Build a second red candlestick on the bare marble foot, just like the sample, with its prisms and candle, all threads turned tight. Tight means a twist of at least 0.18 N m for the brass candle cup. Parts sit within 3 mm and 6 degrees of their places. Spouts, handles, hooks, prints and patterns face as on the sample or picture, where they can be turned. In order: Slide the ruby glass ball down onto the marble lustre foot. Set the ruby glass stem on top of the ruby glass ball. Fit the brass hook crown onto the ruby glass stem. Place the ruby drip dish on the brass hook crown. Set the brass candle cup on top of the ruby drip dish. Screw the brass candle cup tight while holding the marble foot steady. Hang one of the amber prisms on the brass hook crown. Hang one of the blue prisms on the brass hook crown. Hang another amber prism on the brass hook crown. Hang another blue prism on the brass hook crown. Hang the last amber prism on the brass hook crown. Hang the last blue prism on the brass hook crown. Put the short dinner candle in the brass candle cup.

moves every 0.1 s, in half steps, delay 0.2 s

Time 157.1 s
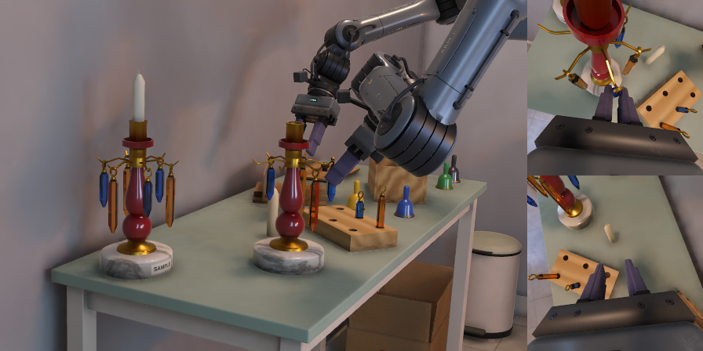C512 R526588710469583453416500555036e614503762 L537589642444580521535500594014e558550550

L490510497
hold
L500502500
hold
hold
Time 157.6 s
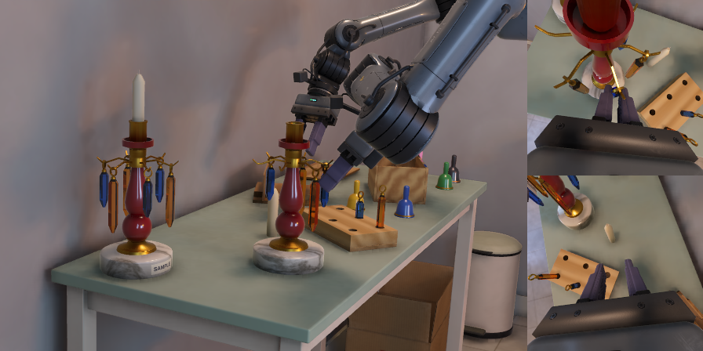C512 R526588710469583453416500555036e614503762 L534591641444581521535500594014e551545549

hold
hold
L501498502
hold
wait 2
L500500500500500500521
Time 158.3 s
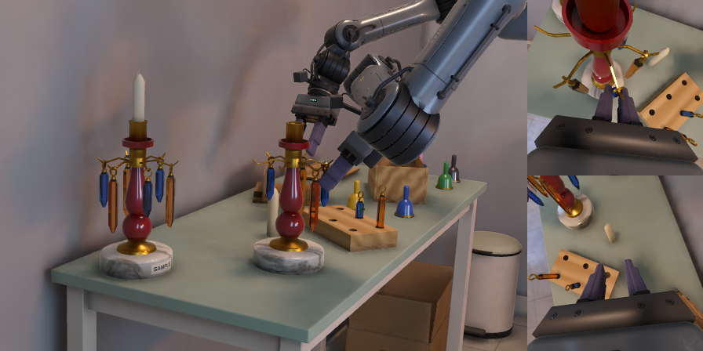C512 R526588710469583453416500555036e614503762 L534591641444581521535500594014e551546550

hold
hold
hold
hold
hold
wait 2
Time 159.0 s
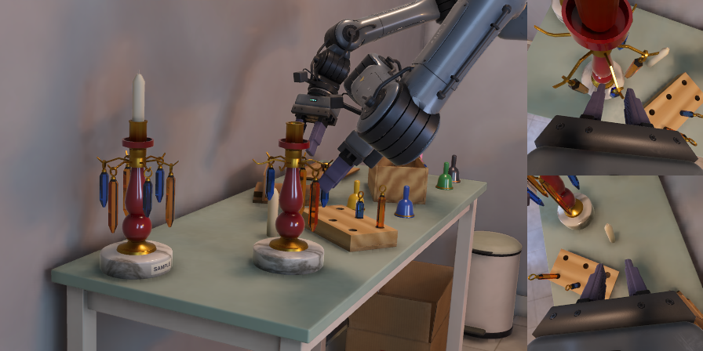C512 R526588710469583453416500555036e614503762 L535591641444580521535500594035e551546550

L512484499
L526464495
L546452497500504500500
L556446507500508500500
L562464533498510501500
L569488558498512501500
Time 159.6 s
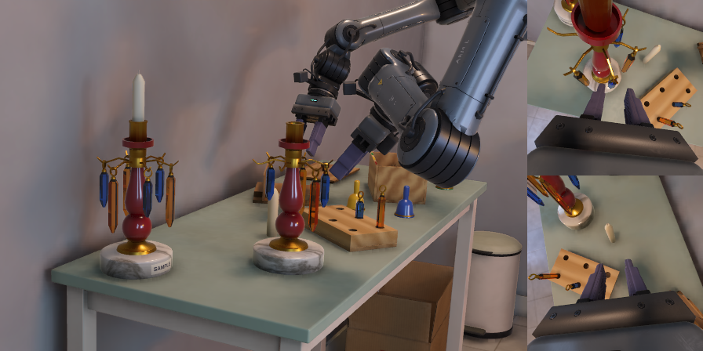C512 R526588710469583453416500555036e614503762 L540584641445581522536500593035e566554549

L572506568500512500500
L575520566502512499500
L576530560499514498500
L573536557499514498500
L565540556500512497500
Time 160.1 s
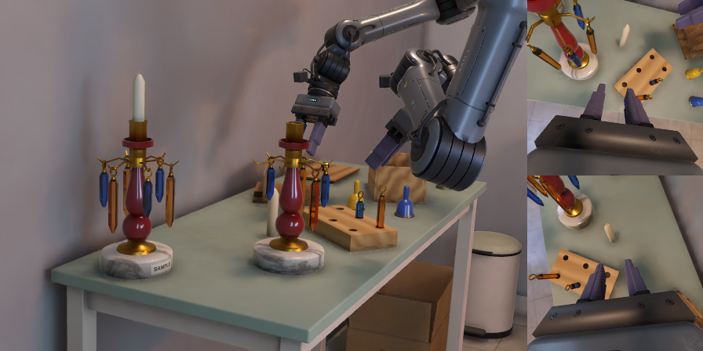C512 R526588710469583453416500555036e614503762 L561583656448581528547500588035e573558562

L549542553500510497500
L532542546499508498500
L516538536500506500500
L505528522502506499500
L499518511
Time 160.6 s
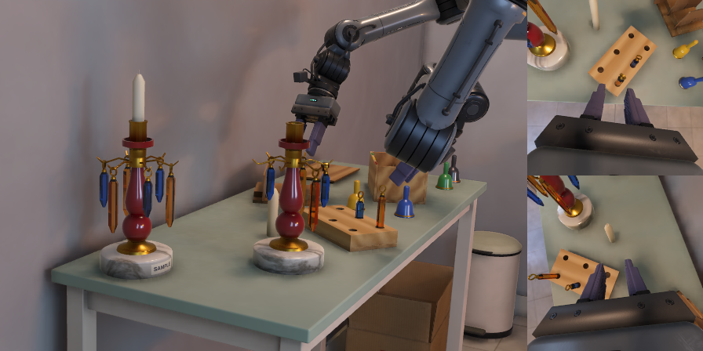C512 R526588710469583453416500555036e614503762 L575594670451581532556501583035e565555580

L498508504
L501502502499500498500
hold
hold
hold
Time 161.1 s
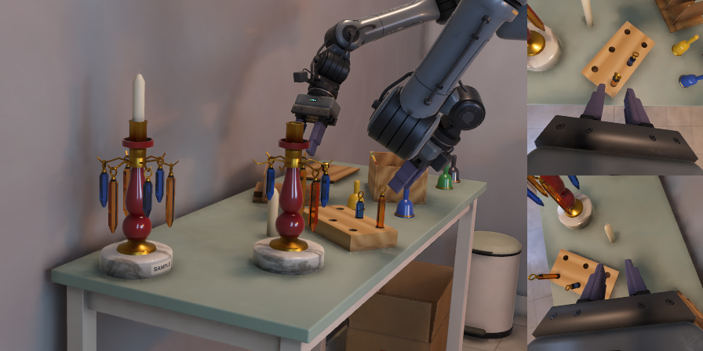C512 R526588710469583453416500555036e614503762 L575597673453582533557500582035e559551585

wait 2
L494512505500508500500
L487524510500514500500
L478530515500516500500
L478536515500516500500
L479536512500512500500
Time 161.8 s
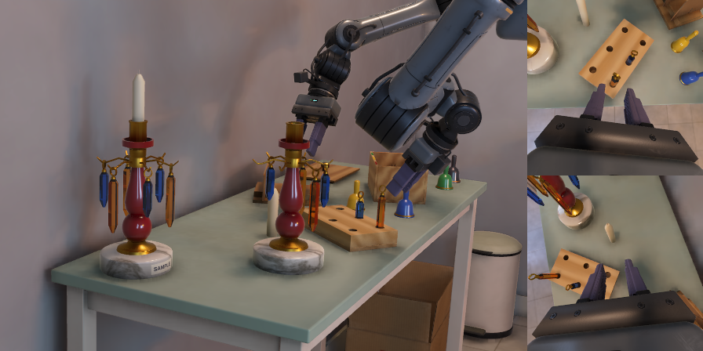C512 R526588710469583453416500555036e614503762 L574600674454582535562500579035e552546589

L480532510499508498500
L489524509
L493516508
L497508505
L498502501
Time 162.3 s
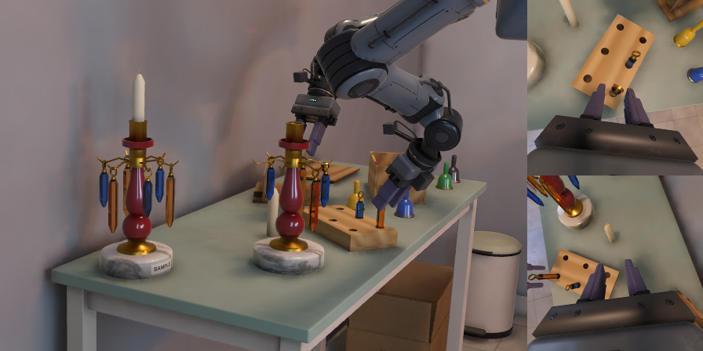C512 R526588710469583453416500555036e614503762 L569608677458582539569501573035e539529599

hold
hold
L500500500500500500477
hold
hold
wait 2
